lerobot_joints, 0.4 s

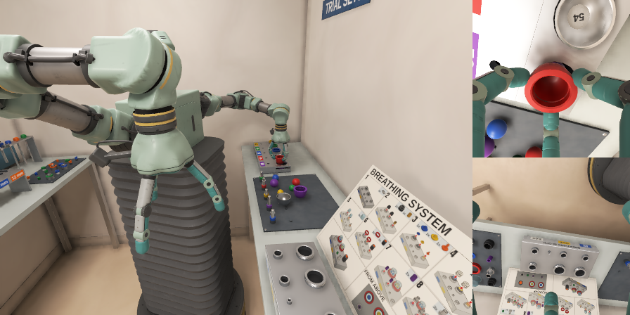R joints 5 121 3 110 -91 105 76, 330 -462 337, 0 0 -100, 0 100 0, 142, tips 0 -82 147, 71 41 147, -71 41 147. L joints 59 79 -69 111 -129 99 71, 381 451 65, 0 0 -100, 34 94 0, 47, tips 0 32 146, 28 -16 146, -27 -16 146. Torso joints 365. Base. Camera 558 -761 583, -31 87 -39, 95 31 -5
{"right_j1.pos": 4.5, "right_j2.pos": 121.1, "right_j3.pos": 3.1, "right_j4.pos": 110.2, "right_j5.pos": -90.9, "right_j6.pos": 104.6, "right_j7.pos": 75.9, "right_grip.pos": 100, "right_thumb_x.pos": 0.0, "right_thumb_y.pos": -81.8, "right_thumb_z.pos": 146.7, "right_index_x.pos": 70.7, "right_index_y.pos": 40.8, "right_index_z.pos": 146.7, "right_middle_x.pos": -70.7, "right_middle_y.pos": 40.8, "right_middle_z.pos": 146.7, "left_j1.pos": 58.9, "left_j2.pos": 79.1, "left_j3.pos": -69.4, "left_j4.pos": 111.3, "left_j5.pos": -129.5, "left_j6.pos": 99.3, "left_j7.pos": 71.2, "left_grip.pos": 33, "left_thumb_x.pos": 0.0, "left_thumb_y.pos": 31.5, "left_thumb_z.pos": 146.1, "left_index_x.pos": 27.8, "left_index_y.pos": -16.1, "left_index_z.pos": 146.2, "left_middle_x.pos": -26.6, "left_middle_y.pos": -15.5, "left_middle_z.pos": 146.1, "t1.pos": 364.9, "forward.pos": 0.0, "left.pos": 0.0, "turn_left.pos": 0.0}

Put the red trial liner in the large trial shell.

{"right_j1.pos": 4.5, "right_j2.pos": 121.1, "right_j3.pos": 3.1, "right_j4.pos": 110.2, "right_j5.pos": -90.9, "right_j6.pos": 104.5, "right_j7.pos": 76.0, "right_grip.pos": 100, "right_thumb_x.pos": 0.0, "right_thumb_y.pos": -81.8, "right_thumb_z.pos": 146.7, "right_index_x.pos": 70.7, "right_index_y.pos": 40.8, "right_index_z.pos": 146.8, "right_middle_x.pos": -70.7, "right_middle_y.pos": 40.8, "right_middle_z.pos": 146.8, "left_j1.pos": 61.1, "left_j2.pos": 83.8, "left_j3.pos": -67.5, "left_j4.pos": 109.4, "left_j5.pos": -127.0, "left_j6.pos": 102.5, "left_j7.pos": 68.5, "left_grip.pos": 23, "left_thumb_x.pos": 0.0, "left_thumb_y.pos": 18.1, "left_thumb_z.pos": 141.6, "left_index_x.pos": 11.5, "left_index_y.pos": -6.5, "left_index_z.pos": 139.6, "left_middle_x.pos": -10.6, "left_middle_y.pos": -6.1, "left_middle_z.pos": 139.0, "t1.pos": 364.9, "forward.pos": 0.0, "left.pos": -0.1, "turn_left.pos": 0.0}
